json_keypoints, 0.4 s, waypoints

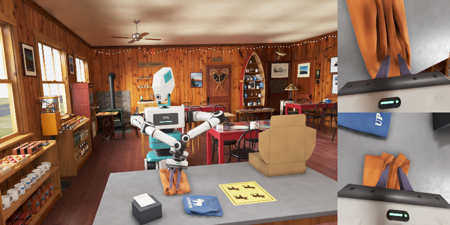R 603 -15 29, 13 -19 -97, -3 -98 18, 32. L 367 4 37, 6 -42 -91, -3 -91 42, 28. Base. Camera 1903 -193 672, -98 12 -13, 13 99 -4
{"right": {"points": [586.9, 7.0, 145.6, 603.3, 10.1, 24.0, 601.8, -40.7, 33.5]}, "left": {"points": [360.2, 54.2, 145.5, 366.2, -17.9, 46.8, 367.5, 26.0, 26.6]}, "base": [0.0, 0.0, 0.000]}

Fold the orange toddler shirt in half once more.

{"right": {"points": [585.4, -6.7, 189.9, 601.3, 19.6, 71.0, 602.7, -32.1, 71.1]}, "left": {"points": [364.8, 69.7, 197.5, 368.4, 13.8, 88.7, 370.9, 60.2, 75.6]}, "base": [-0.4, 0.0, 0.000]}
